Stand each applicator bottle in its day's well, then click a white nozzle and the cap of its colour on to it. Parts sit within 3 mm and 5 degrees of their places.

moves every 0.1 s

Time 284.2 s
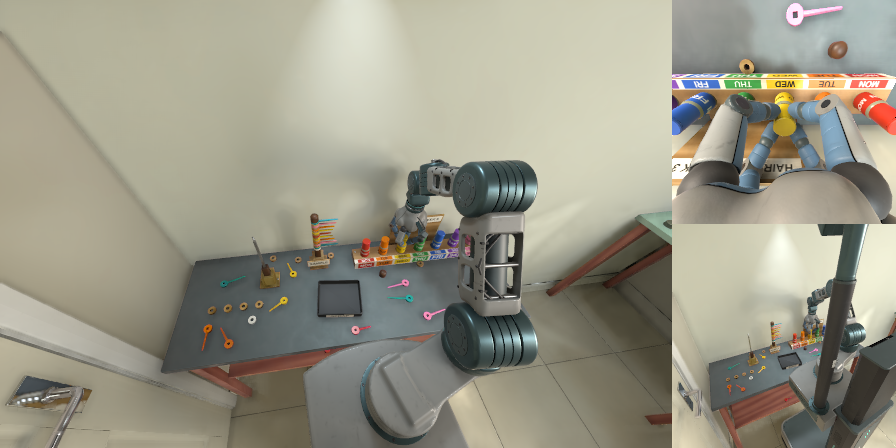C547 R562672390500600500420500560021t500481655i520500656m500520656r481500656e566566331

R500515500
R500516500t500534475m500452456
R500515500
R500508500
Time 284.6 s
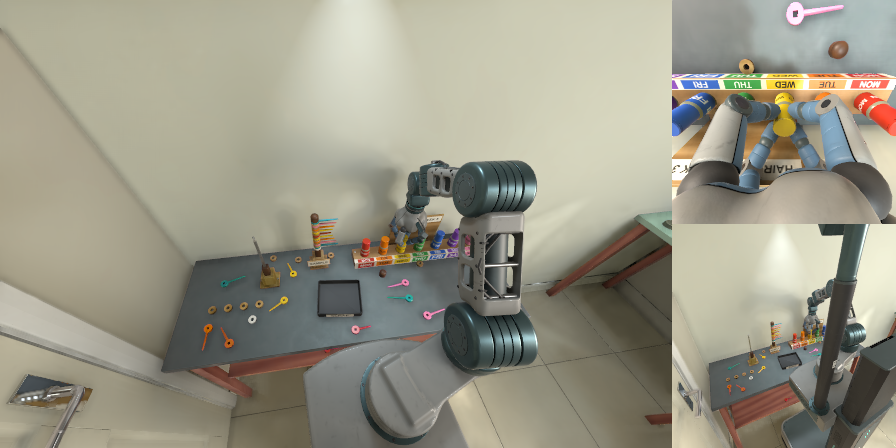C547 R563673390500600501420499560020t500480655i520500656m500520656r481500656e566566331

R500501500
R500496500
R500492500e501499495
R500490500
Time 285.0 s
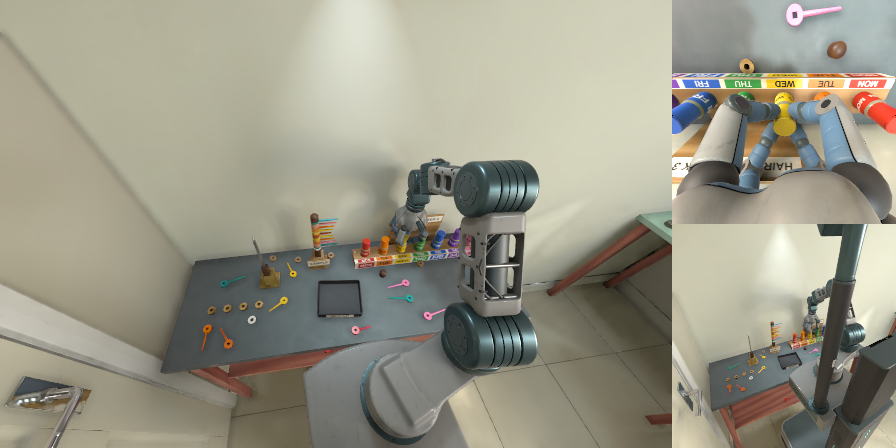C547 R562671389500600500420500560021t500481655i520500656m500520656r481500656e566566329

R500494500
R499498500
hold
hold
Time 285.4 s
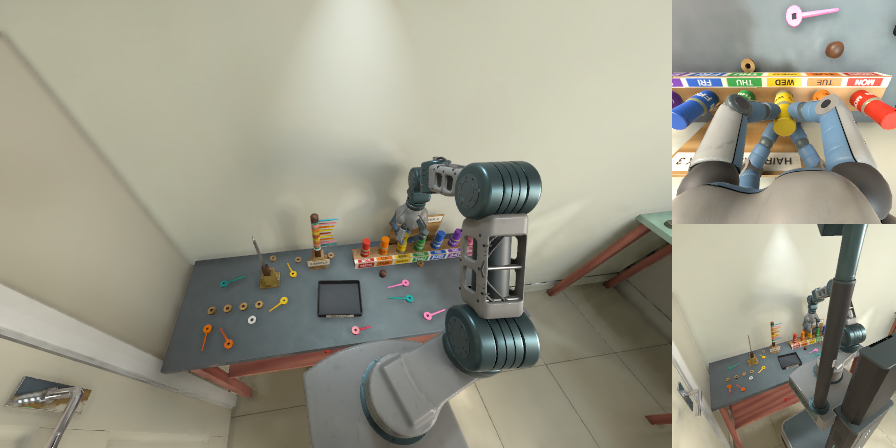C547 R562669389500600500420500560021t500481655i520500656m500520656r481500656e566565328

hold
R500504500
R500509500t500527483i459500469m500460470r541500468
R500508500t500510495i484500492m500485492r516500492
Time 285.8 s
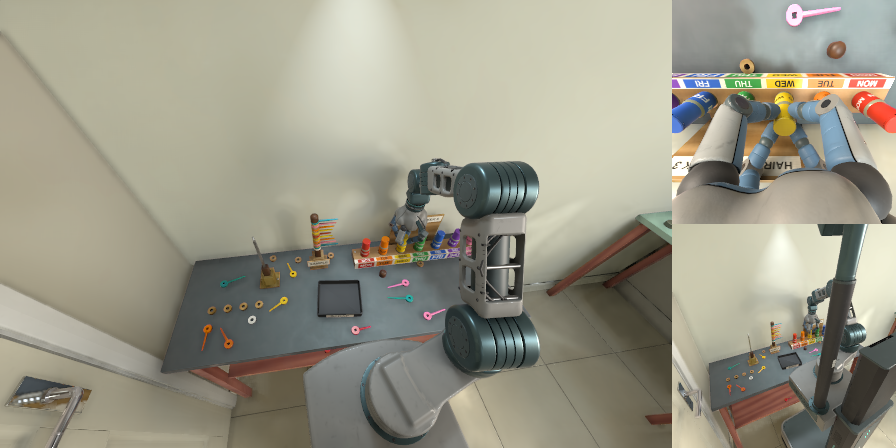C547 R562672389500600500420500560021t500480655i521500656m500520656r481500656e566566329

R500505500t500499500i501500500m500501500r499500500
Rt500497500i503500500m500503500r497500500
Rt500496500i504500500m500504500r496500500
hold
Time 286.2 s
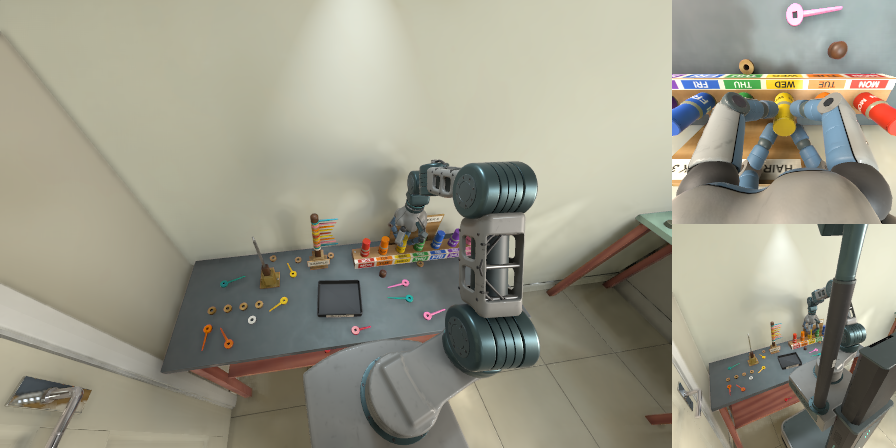C547 R562672389500600500420500560029t500476656i525500657m500524656r477500657e566566330

Rt500498500
Ri502500500r498500500
Rt500498501i502500500m500503500r496500500
Rt500497501i503500500r496500500
Ri502500501m500503501
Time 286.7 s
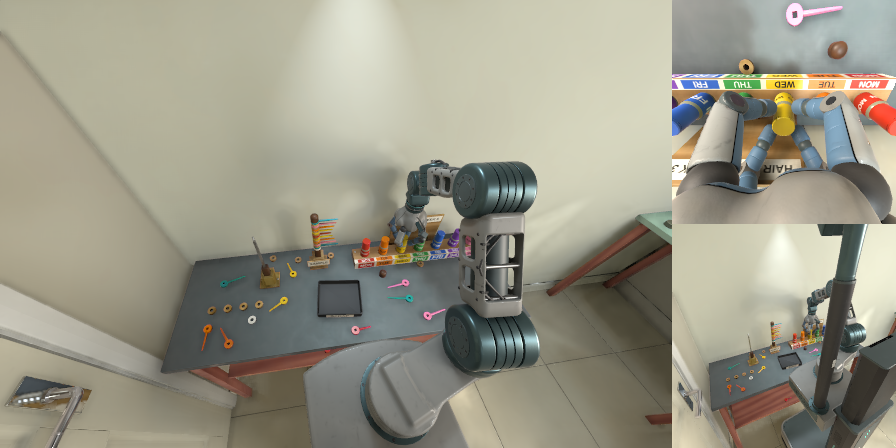C547 R562672389500600500420500560036t500473656i528500657m500527656r473500657e566566330

Rt500498501i502500501r498500501
R500497500t500498501
R500492500
R500487500m500501500
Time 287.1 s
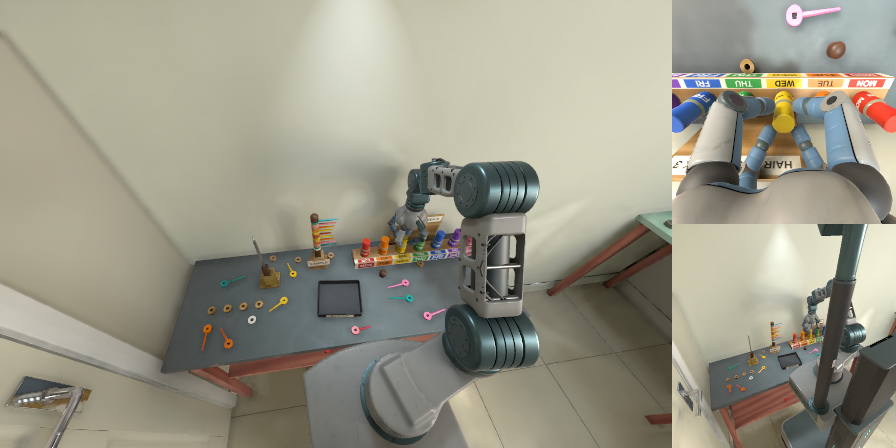C547 R562670389500600500420500560039t500471657i529500658m500529657r471500658e566566329

R500483499
R501481497
R502482493t500494500i506500500m500506500r494500500
R504482484t500485500i515500500m500515500r485500500
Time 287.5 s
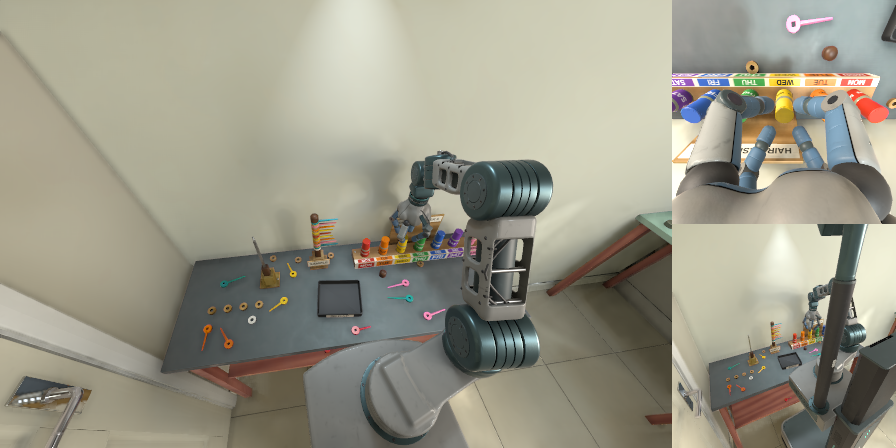C547 R563662387500600500420500560046t500467657i532500658m500532657r468500658e567563325

R505483476500501500500i514500500
R504485468
R503489465t500497500
R503492468499499500500
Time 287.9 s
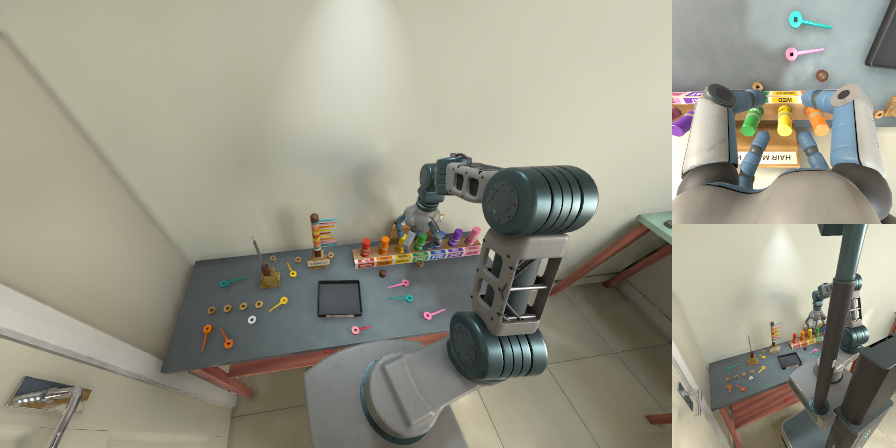C547 R565657374500600501421500561069t500456657i544500658m500544657r456500658e569557312

R503494475
R502496483
R501498490
R500499496
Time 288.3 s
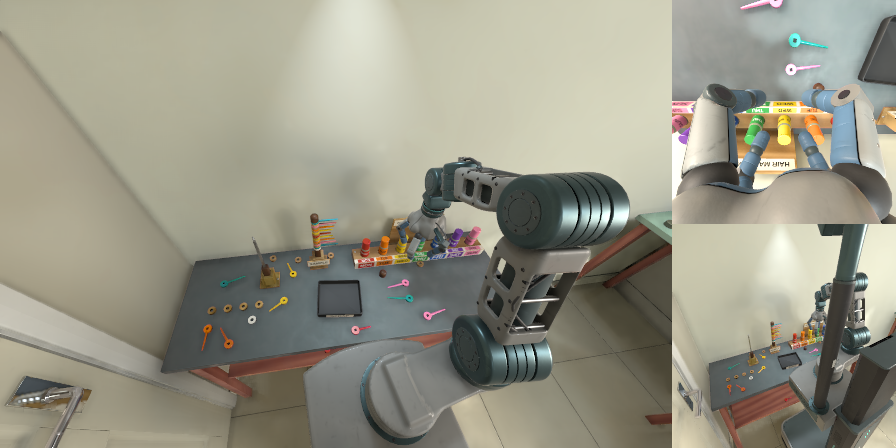C547 R565655367500600500420500560070t500456657i544500658m500544657r456500658e570554305

R500500499
hold
hold
hold
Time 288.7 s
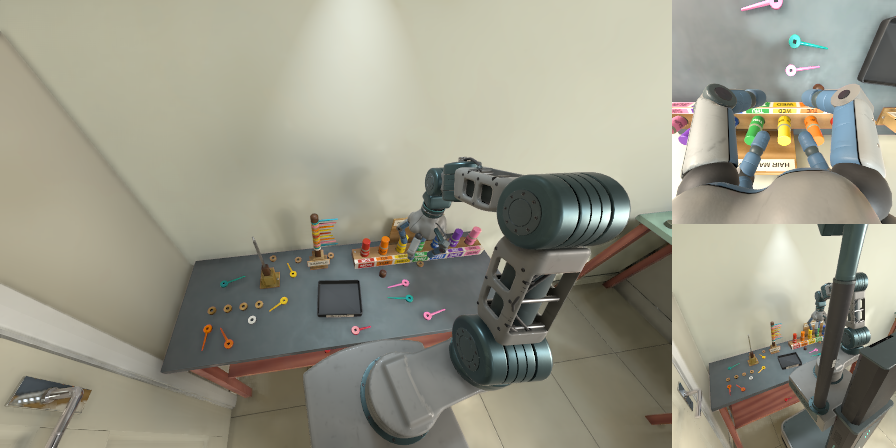C547 R565655367500600500420500560070t500456657i544500658m500544657r456500658e570554304

hold
hold
hold
hold
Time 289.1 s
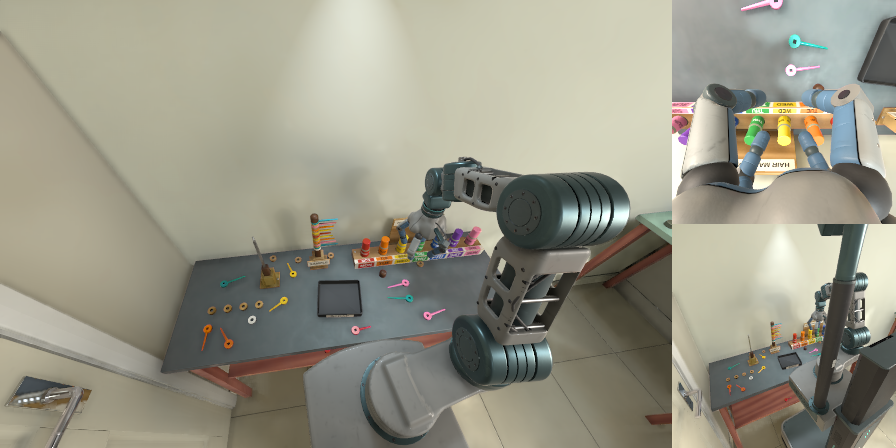C547 R565655367500600500420500560070t500456657i544500658m500544657r456500658e570554304

done
